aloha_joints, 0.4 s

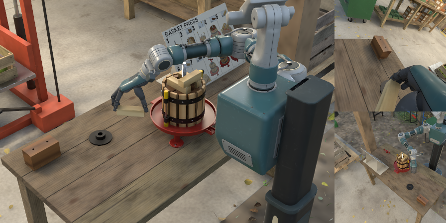R joints 80 32 -85 102 66 -57 37, 548 54 199, -7 10 -99, 78 62 0, 96, tips 15 -9 124, 21 102 125, 4 101 125, -12 97 122, -28 98 106. Torso joints 652. Base. Camera -572 988 1258, 57 -57 -59, -71 -71 0
[1.404, 0.567, -1.481, 1.781, 1.158, -0.993, 0.652, 1.00, 0.015, -0.009, 0.124, 0.021, 0.102, 0.125, 0.004, 0.101, 0.125, -0.012, 0.097, 0.122, -0.028, 0.098, 0.106, 0.652, 0.000, 0.000, 0.000]

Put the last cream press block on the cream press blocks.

[1.470, 0.690, -1.362, 1.661, 1.623, -1.077, 0.005, 0.85, 0.015, 0.019, 0.128, 0.021, 0.084, 0.129, 0.004, 0.091, 0.126, -0.012, 0.097, 0.122, -0.028, 0.098, 0.106, 0.652, 0.000, 0.000, 0.000]
